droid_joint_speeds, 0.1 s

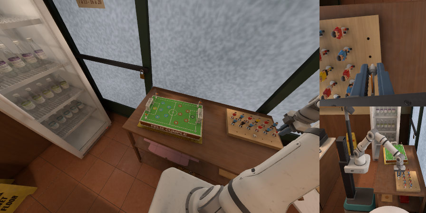R joints 34 34 87 0 59 54, 548 -336 143, 0 0 -100, -100 -3 0, 13. Torso joints 527. Base. Camera -2 180 679, 64 26 -72, 38 -92 0

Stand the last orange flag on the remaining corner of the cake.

[-0.32, -0.50, 0.73, 0.00, -0.27, 0.24, 0.91, 0.000, 0.000, 0.000, 0.00]
